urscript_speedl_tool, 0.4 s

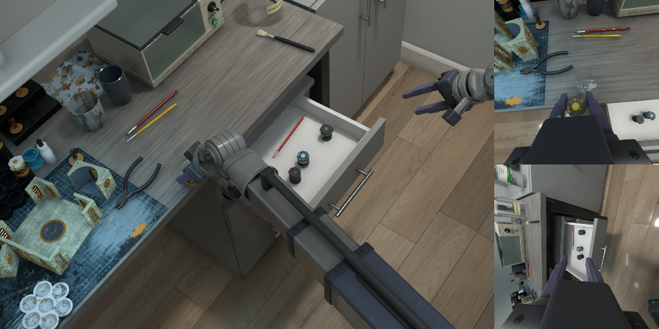R 245 1033 871, -55 72 43, 56 70 -44, 36. L -254 1053 740, -47 80 38, 63 0 78, 36. Camera 1356, -10 81 58, 99 12 0

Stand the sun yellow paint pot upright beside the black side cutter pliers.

speedl(in_tool([0.000, 0.000, 0.000, 0.00, 0.00, 0.00]), a=5) # right
rq_move(141) # right
speedl(in_tool([0.058, -0.205, 0.052, 0.00, -0.04, -0.01]), a=5) # left
rq_move(255) # left
